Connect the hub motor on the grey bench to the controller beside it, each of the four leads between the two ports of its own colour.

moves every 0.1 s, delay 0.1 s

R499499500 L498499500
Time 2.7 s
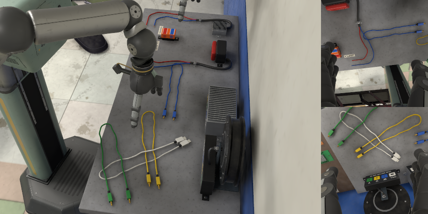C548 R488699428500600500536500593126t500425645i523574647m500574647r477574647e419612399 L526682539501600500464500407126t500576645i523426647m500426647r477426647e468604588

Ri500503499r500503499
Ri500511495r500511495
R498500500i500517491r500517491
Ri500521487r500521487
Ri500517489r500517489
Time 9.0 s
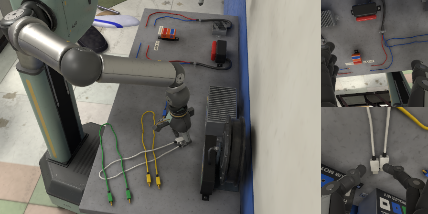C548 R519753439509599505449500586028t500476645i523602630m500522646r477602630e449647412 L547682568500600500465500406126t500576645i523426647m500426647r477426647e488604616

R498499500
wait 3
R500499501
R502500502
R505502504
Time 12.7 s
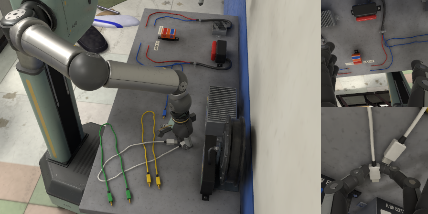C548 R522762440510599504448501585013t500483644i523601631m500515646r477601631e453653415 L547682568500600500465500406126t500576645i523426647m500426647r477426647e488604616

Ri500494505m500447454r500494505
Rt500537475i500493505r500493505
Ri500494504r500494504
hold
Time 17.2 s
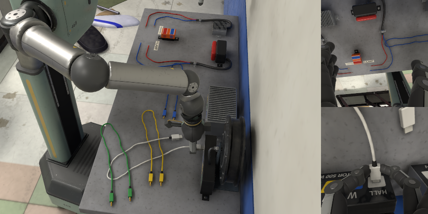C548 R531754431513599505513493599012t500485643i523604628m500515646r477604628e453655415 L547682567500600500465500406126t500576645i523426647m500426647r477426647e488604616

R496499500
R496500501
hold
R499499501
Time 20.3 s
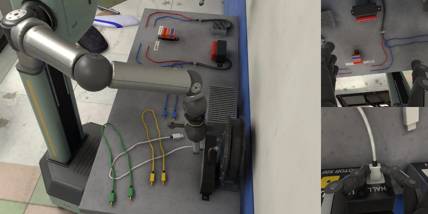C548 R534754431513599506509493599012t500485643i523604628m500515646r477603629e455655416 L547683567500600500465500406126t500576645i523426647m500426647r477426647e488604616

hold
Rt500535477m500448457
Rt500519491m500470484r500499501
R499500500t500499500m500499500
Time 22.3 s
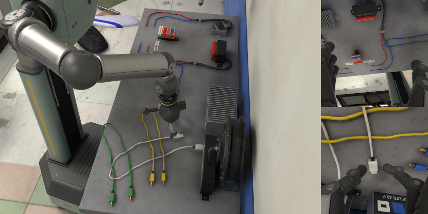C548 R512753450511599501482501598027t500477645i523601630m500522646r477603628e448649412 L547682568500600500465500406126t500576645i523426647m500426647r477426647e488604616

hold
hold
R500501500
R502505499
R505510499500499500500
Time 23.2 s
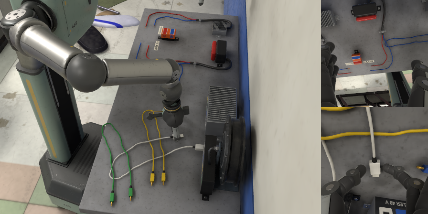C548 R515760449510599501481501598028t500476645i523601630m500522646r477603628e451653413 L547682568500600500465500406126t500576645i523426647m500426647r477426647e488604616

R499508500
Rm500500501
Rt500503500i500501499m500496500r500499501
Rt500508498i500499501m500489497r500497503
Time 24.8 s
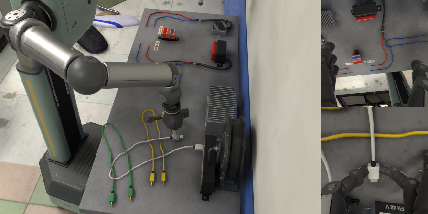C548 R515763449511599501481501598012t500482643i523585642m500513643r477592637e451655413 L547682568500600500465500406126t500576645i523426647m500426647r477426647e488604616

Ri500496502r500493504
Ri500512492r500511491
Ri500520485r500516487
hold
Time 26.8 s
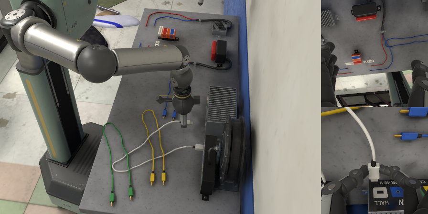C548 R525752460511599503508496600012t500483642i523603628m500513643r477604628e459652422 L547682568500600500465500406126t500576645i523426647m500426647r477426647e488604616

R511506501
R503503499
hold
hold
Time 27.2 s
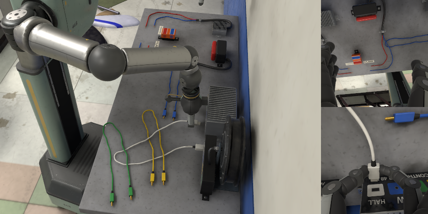C548 R531755462511599504512495599012t500483642i523603628m500513643r477604628e462655426 L547682568500600500465500406126t500576645i523426647m500426647r477426647e488604616

hold
hold
R503498499499499498500
R506497499497498496500
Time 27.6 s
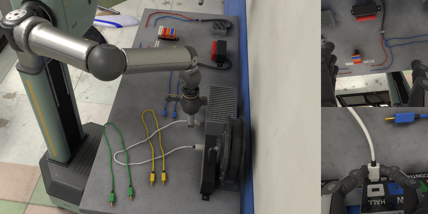C548 R531755462511599504512495599012t500483642i523603628m500513643r477604628e462655426 L547682568500600500465500406126t500576645i523426647m500426647r477426647e488604616

R507496499496497495500
R506497499497497495500
R505498499498498496500
R504499499
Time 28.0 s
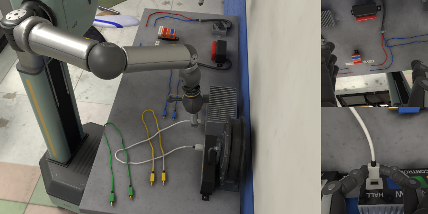C548 R535754461518598500508499600012t500483642i523603628m500513643r477604628e463654427 L547682568500600500465500406126t500576645i523426647m500426647r477426647e488604616

R504499499
R503500499
hold
hold
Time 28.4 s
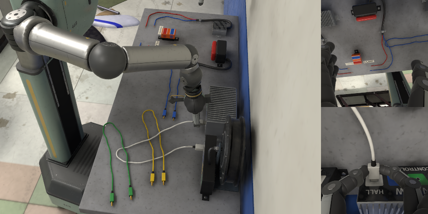C548 R537754461519598499508499600012t500483642i523603628m500513643r477604628e463655427 L547682568500600500465500406126t500576645i523426647m500426647r477426647e488604616

hold
R501499499
R504499499
R506499499
R507498498
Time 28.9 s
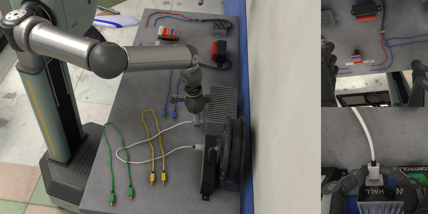C548 R537754461519598499507499600012t500483642i523603628m500513643r477604628e463655428 L547682568500600500465500406126t500576645i523426647m500426647r477426647e488604616

R507498498
R509498498
R511498498
R512498497
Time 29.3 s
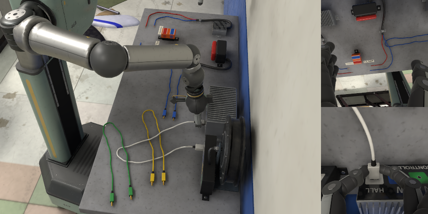C548 R538754460518598499507499600012t500483642i523603628m500513643r477604628e464655429 L546682568501600500465500406126t500576645i523426647m500426647r477426647e488604616

R511498497
R513498497
hold
hold
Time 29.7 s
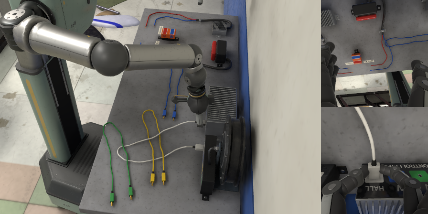C548 R539754460517598499507499600012t500483642i523603628m500513643r477604627e465656431 L546682568501600500465500406126t500576645i523426647m500426647r477426647e488604615

Rr500499501
hold
R511497497r500498502
R504498499r500497502
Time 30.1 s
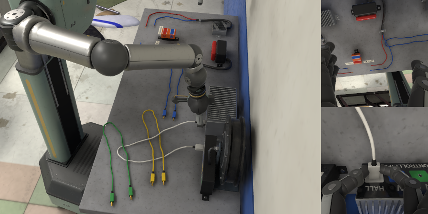C548 R539754460517598499507499600012t500483642i523603628m500513643r477604627e465656431 L546682568501600500465500406126t500576645i523426647m500426647r477426647e488604615

R498499500r500497503
R497499500
hold
hold
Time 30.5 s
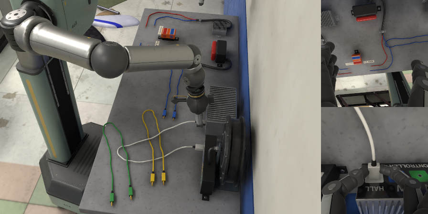C548 R539754460519598499507499600012t500483642i523603628m500513643r477602629e464655429 L547683568500600500465500406126t500576645i523426647m500426647r477426647e488604615

Rt500529485m500460473r500501499
Rt500510496m500484494r500501499
R500499500t500499500m500499500
R499498500m500500499
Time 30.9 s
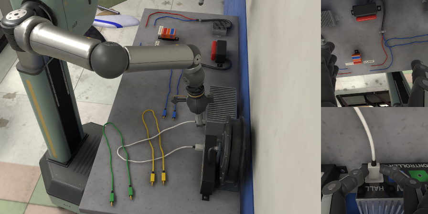C548 R539754460519598499507499600013t500483643i523603628m500514644r477602629e464655428 L547682568500600500465500406126t500576645i523426647m500426647r477426647e488604616

R496495500m500500499
R493491500500501500500t500500499m500500499
R488484501500505501500r500499500
R482478503500511501500e495486496
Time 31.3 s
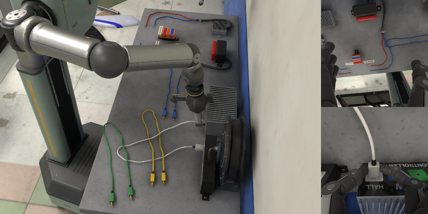C548 R538752461519598499508499600018t500481643i523603628m500516644r477603629e463654428 L547683568500600500465500406126t500576645i523426647m500426647r477426647e488604616

R479476504500519501500t500499501m500502501
R478479505500526501500t500498502i500500501m500504502r500501500
R479485509500529502500t500497502m500505502r500499501e501490505
R481490513500530502500t500497502m500504502r500500501e505481514
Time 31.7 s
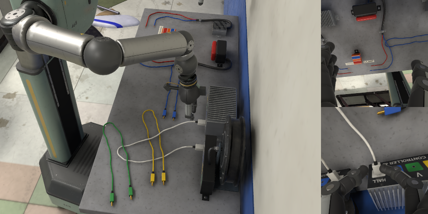C548 R530743462517598495534499594019t500480643i523603628m500517645r477602629e461649425 L547682568500600500465500406126t500576645i523426647m500426647r477426647e488604616

R482494515500530502500i500499501m500503501e507483517
R483496516501530502500r500501499e507488516
R483499517501531502500t500499500e508491517
R485500517501531501500e508490519
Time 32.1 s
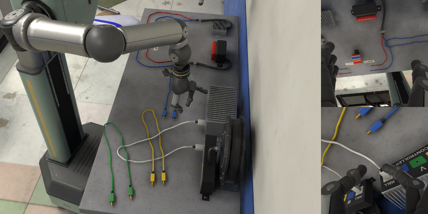C548 R522741468510599489571500571026t500477645i523603629m500521646r477603629e463642431 L547683568500600500465500406126t500576645i523426647m500426647r477426647e488604616

R486504517501531501500m500501500r500504497e508498515
R488507518501530501500r500504496e509507512
R490512518502530501500e509505514
R493517515502528500500r500501499e509509513
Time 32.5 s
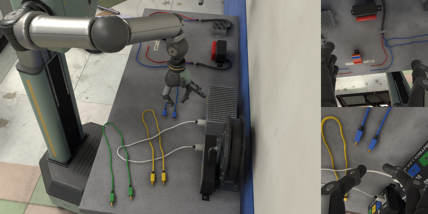C548 R516742476503599487595501532027t500477645i523603629m500522646r477602630e466641437 L547682568500600500465500406126t500576645i523426647m500426647r477426647e488604616

R496519511501524500500
R498520509501520500500
R500515505501514500500
R500510503500508500500
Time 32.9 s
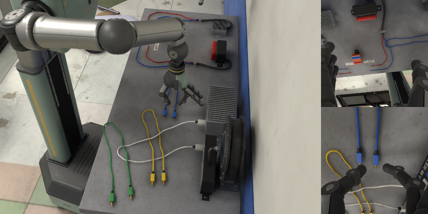C548 R515751481498599489600501495028t500477645i523603629m500522646r477603629e469646441 L547682568500600500465500406126t500576645i523426647m500426647r477426647e488604616

R500505501
hold
hold
hold
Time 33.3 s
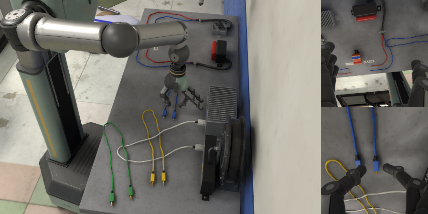C548 R515754482497599489599501488028t500477645i523603629m500522646r477603629e470649443 L547682568500600500465500406126t500576645i523426647m500426647r477426647e488604616

hold
hold
R499501499t500503500m500497500
R499503497501501500500t500504499i500499501m500494498r500499501
R499508494t500515495i500496504m500477491r500495504
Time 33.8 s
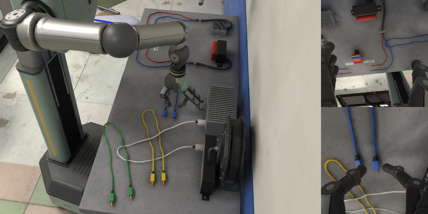C548 R515754482498599489599501488025t500478645i523603629m500521646r477603629e470649443 L547682568500600500465500406126t500576645i523426647m500426647r477426647e488604616

R499512493500501499500t500502500i500499500m500499500r500499500
R499515495500501499500t500507498i500499501m500491498r500499501
R498515497t500495503i500502498m500510505r500503498
R498511498t500496502m500507503
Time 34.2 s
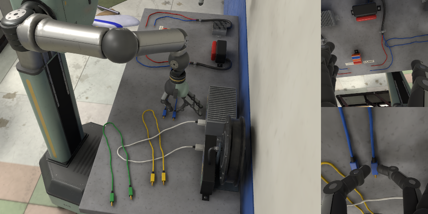C548 R515760480498599490599501486008t500485643i523601630m500510644r477601630e470653441 L547682568500600500465500406126t500576645i523426647m500426647r477426647e488604616

R498507499t500495502
R499503500i500503498m500504501
hold
Ri500503498
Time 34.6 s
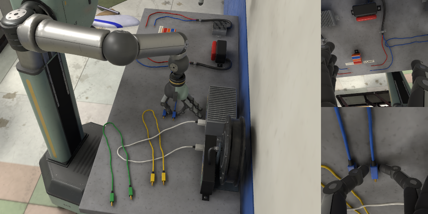C548 R515762479498599490599501486018t500481645i523601631m500517646r477603629e471655441 L547682568500600500465500406126t500576645i523426647m500426647r477426647e488604616

Rm500503501
Rt500501501m500500501
Rt500504500m500496500
hold
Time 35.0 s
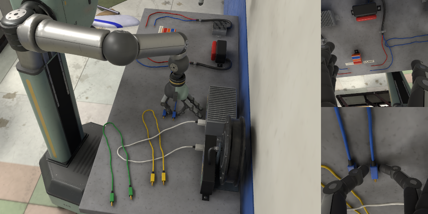C548 R515762479498599490599501486017t500481645i523602630m500517646r477603629e471655441 L547682568500600500465500406126t500576645i523426647m500426647r477426647e488604616

Rt500505500m500495500
Rt500505500m500496500
Rt500505500m500496500
Rt500507497m500489496
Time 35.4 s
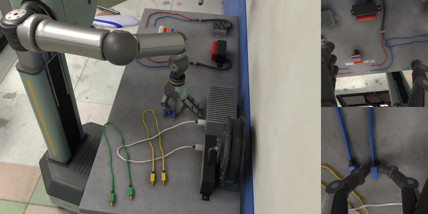C548 R515762480498599490599501486011t500484645i523602630m500513647r477603629e471655441 L547682568500600500465500406126t500576645i523426647m500426647r477426647e488604616

Rt500523488i500498502m500467480r500497502
Rt500536476i500495504m500452459r500494505
Rt500539472i500492506m500449451r500494505
Ri500493506r500494505
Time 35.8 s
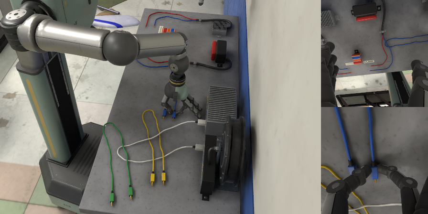C548 R515762480498599490599501486005t500487644i523597634m500511646r477598633e471655441 L547682568500600500465500406126t500576645i523426647m500426647r477426647e488604616

Ri500493505m500449452r500494505
Rt500537474i500493504r500493505
Ri500493504r500493505
Ri500493504r500496503
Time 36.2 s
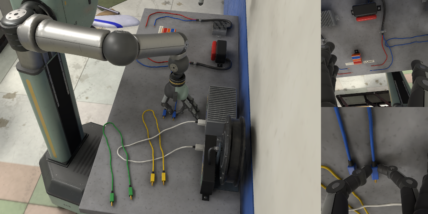C548 R515762480498599490599501486005t500488643i523589639m500511645r477591638e471655441 L547682568500600500465500406126t500576645i523426647m500426647r477426647e488604616

Ri500493504r500496502
Ri500493504r500499501
hold
Ri500496502r500498501
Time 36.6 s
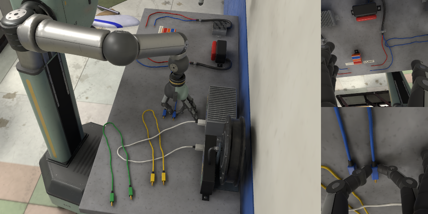C548 R515762480498599490599501486005t500488643i523581644m500511645r477588640e471655441 L547682568500600500465500406126t500576645i523426647m500426647r477426647e488604616

Ri500508495m500448451r500507494
Ri500520487r500514489
Ri500523484r500516487
hold
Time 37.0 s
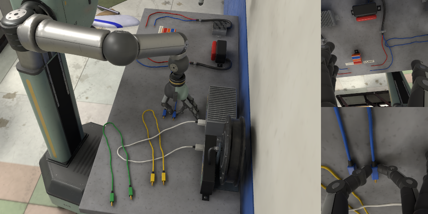C548 R515762480498599490599501486005t500488643i523593637m500511646r477596634e471655441 L547682568500600500465500406126t500576645i523426647m500426647r477426647e488604616

hold
hold
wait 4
R496496500
R494491500500499500500e498491498
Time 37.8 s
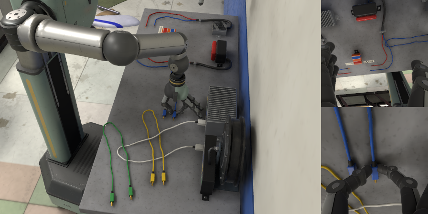C548 R515762480498599490599501486005t500488643i523604628m500511646r477603628e471655441 L547682568500600500465500406126t500576645i523426647m500426647r477426647e488604616

R493486499500494500500
R492483499500487500500
R493482498500479499500
R496483497501474499500
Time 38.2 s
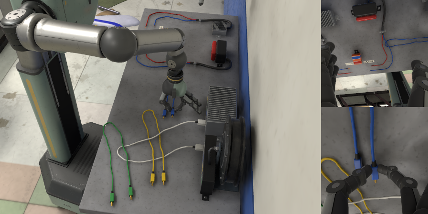C548 R513757480499599490600501496005t500488643i523604628m500511646r477603628e469650439 L547682568500600500465500406126t500576645i523426647m500426647r477426647e488604616

R501486495501471499500
R505489492500471499500e494485496
R508494492500470499500e496489498
R510497493501470499500e496492497
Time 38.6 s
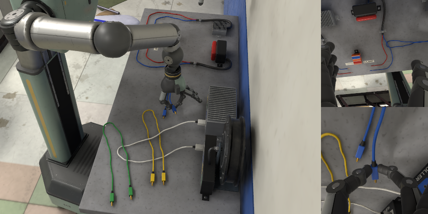C548 R514752478505599491593499537005t500488643i523604628m500511646r477603628e466643437 L547682568500600500465500406126t500576645i523426647m500426647r477426647e488604616

R511499493501470499500e497495498
R511500494501470499500e497496497
R512501494502470499500e498497498
R513501494502470499500e499499499
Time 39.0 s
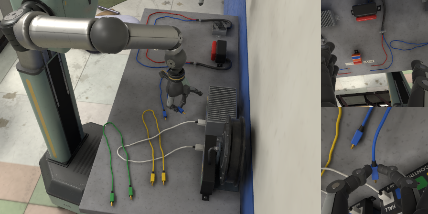C548 R519751475509599495567497574005t500488643i523604628m500511646r477603628e465640436 L547682568500600500465500406126t500576645i523426647m500426647r477426647e488604616

R513501495501470499500e500507496
R514502495501472499500e502511497
R516504495501477499500
R516504496501483499500
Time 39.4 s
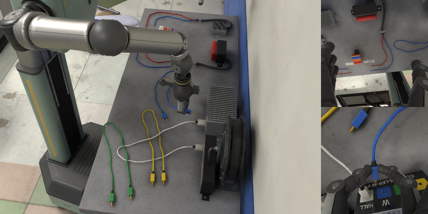C548 R526752473511599502529495595005t500488643i523604628m500511646r477603628e465642434 L547682568500600500465500406126t500576645i523426647m500426647r477426647e488604616

R514503498500490499500e506512505
R510502498e505513503
R505502499
R500500499
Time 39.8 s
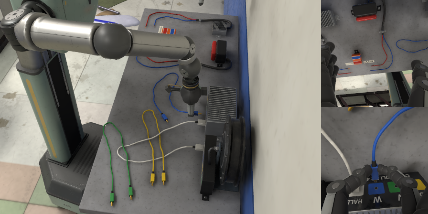C548 R532754472511599504513494599005t500488643i523604628m500511646r477603628e466645436 L547683568500600500465500406126t500576645i523426647m500426647r477426647e488604616

hold
hold
hold
hold
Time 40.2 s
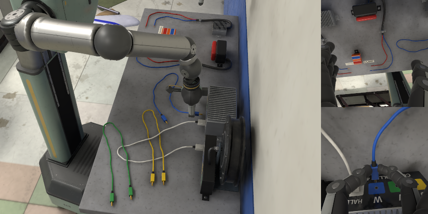C548 R532754472511599504513495599005t500488643i523604628m500511646r477603628e467646436 L547682568500600500465500406126t500576645i523426647m500426647r477426647e488604616

R501499499
R504498499
R504498499500499499500
R504498499
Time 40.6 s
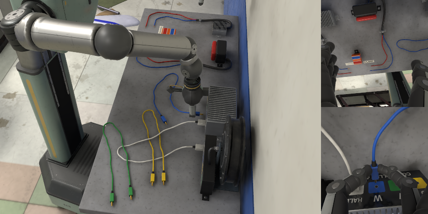C548 R534754472511599504513495599005t500488643i523604628m500511646r477603628e467646437 L547682568500600500465500406126t500576645i523426647m500426647r477426647e488604616

R504499498
R504499499
R504499499
R504499498500499500500
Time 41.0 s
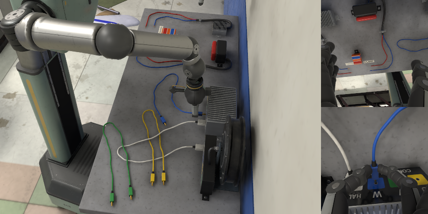C548 R536754472512599504512494599005t500488643i523604628m500511646r477603628e468646438 L547682568500600500465500406126t500576645i523426647m500426647r477426647e488604616

R504499498500498500500
R505499498
R506499499500499499500
R506499499
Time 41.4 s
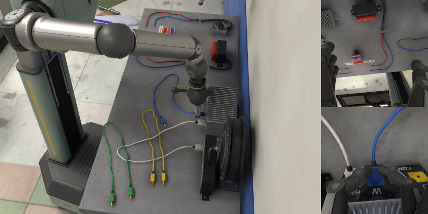C548 R538753471512599504511495599005t500488643i523604628m500511646r477603628e468647439 L547682568500600500465500406126t500576645i523426647m500426647r477426647e488604616

R507499498501499500500
R508499498
R508498498500500499500
R509498497
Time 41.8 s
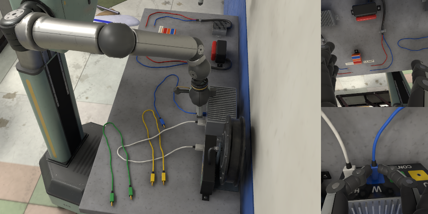C548 R540754471511599505509494599005t500488643i523604628m500511646r477603628e469648441 L547682568501600500465500406126t500576645i523426647m500426647r477426647e488604616

R511498497
hold
Rr500500501
Rr500497503
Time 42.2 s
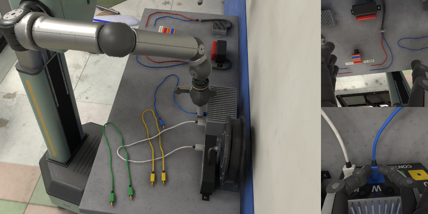C548 R540754471510599505509494599005t500488643i523604628m500511646r477603628e470649442 L546682568501600500465500406126t500576645i523426647m500426647r477426647e488604615

Rr500495505
R509498497r500496504
R502498499
R497499500r500500501
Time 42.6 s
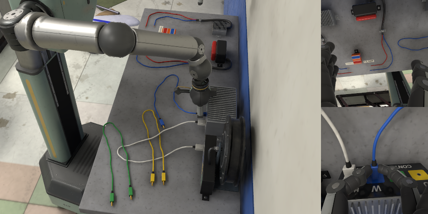C548 R540754471510599505509494599005t500488643i523604628m500511646r477602630e470649441 L546682568501600500465500406126t500576645i523426647m500426647r477426647e488604615

R497499500r500503496
hold
Rr500505495
Rr500506494
